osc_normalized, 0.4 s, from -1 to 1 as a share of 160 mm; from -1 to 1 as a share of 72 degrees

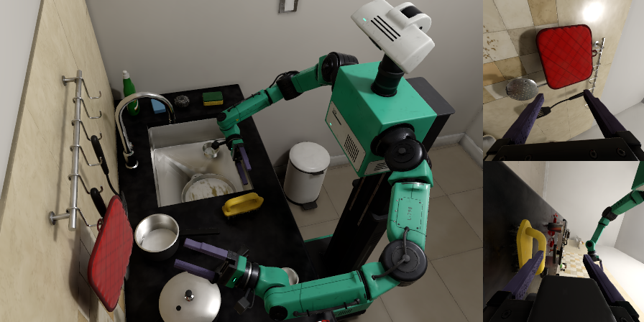R 375 -143 975, -3 100 -8, -7 8 99, 80. L 643 256 1238, 86 -41 31, -34 -1 94, 80. Camera 642 665 2015, -19 -63 -75, -97 25 3

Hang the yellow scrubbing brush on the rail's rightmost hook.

[-0.040, -0.053, -0.055, -0.006, 0.046, -0.025, -1.00, 0.000, 0.000, 0.000, 0.000, 0.000, 0.000, -1.00]
